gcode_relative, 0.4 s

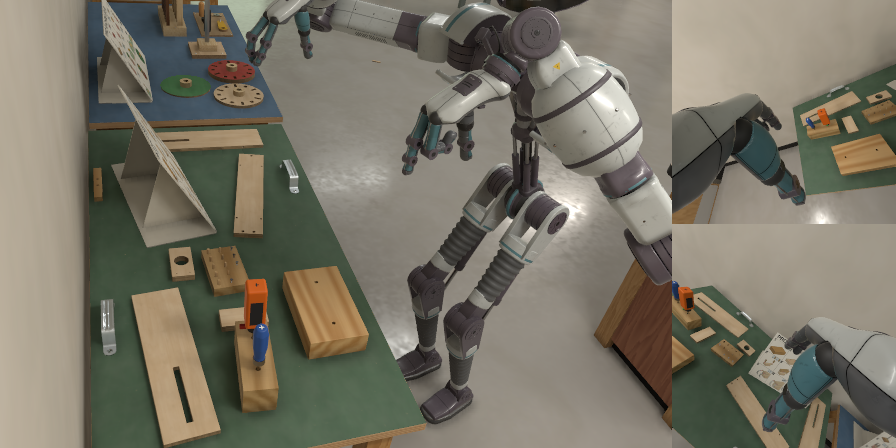R 610 -279 1291, 0 0 -100, 100 0 0, 119, tips 21 -14 152, 30 130 154, 6 130 155. L 618 321 1346, -1 0 -100, -100 0 1, 78, tips 22 11 153, 22 -121 154, 8 -54 93. Base. Camera 1322 1001 1888, -48 -64 -60, -85 51 13

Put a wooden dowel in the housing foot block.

T2 G91 G1 X34.2 Y-49.5 Z-63.7 A0.0 B-0.5 C-2.8 S53.9
T2 M100 (thumb) -0.7 -13.2 0.3
T2 M100 (index) -0.9 13.6 -4.3
